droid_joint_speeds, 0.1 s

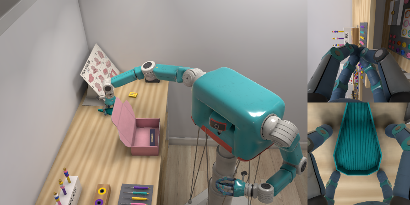R joints 24 77 -37 50 91 -72 153, 349 -725 864, -1 0 -100, -100 1 1, 96, tips 0 -54 123, 55 0 123, 0 54 123, -55 0 123. L joints -32 8 5 136 84 -69 -20, 263 175 963, 52 -83 -19, -71 -29 -64, 0, tips 0 5 123, 9 0 124, 0 -6 123, -9 0 123. Torso joints 515. Base. Camera 958 720 2196, -42 -64 -64, -81 58 -5

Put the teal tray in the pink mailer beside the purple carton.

[-0.02, 0.02, 0.00, 0.04, 0.00, 0.00, 0.03, 0.24, 0.000, 0.000, 0.000, 0.000, 0.000, 0.000, 0.000, 0.000, 0.000, 0.000, 0.000, 0.000, 0.00, 0.00, 0.00, 0.00, 0.00, 0.00, 0.00, 1.00, 0.000, 0.000, 0.000, 0.000, 0.000, 0.000, 0.000, 0.000, 0.000, 0.000, 0.000, 0.000, 0.000, 0.000, 0.000, 0.00]
